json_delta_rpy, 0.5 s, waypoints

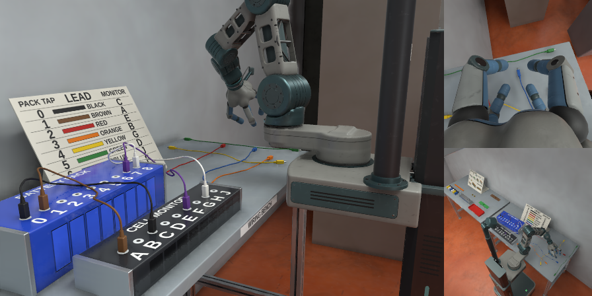R 448 -291 143, -7 -66 -75, -55 65 -52, 58, tips 0 -39 158, 38 0 158, 0 38 157, -38 0 157. Base. Camera -119 1043 360, 45 -87 -23, -89 -46 -1

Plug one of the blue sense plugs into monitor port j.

{"arm": {"position": {"x": -0.6, "y": -37.1, "z": -92.3}, "rotation": {"roll": -7.1, "pitch": 7.0, "yaw": 12.7}, "thumb": {"thumb_x": 0.0, "thumb_y": 0.7, "thumb_z": -0.6}, "index": {"index_x": -0.2, "index_y": 0.0, "index_z": -0.8}, "middle": {"middle_x": 0.0, "middle_y": 0.0, "middle_z": -0.1}, "ring": {"ring_x": -0.1, "ring_y": 0.0, "ring_z": -0.1}}}
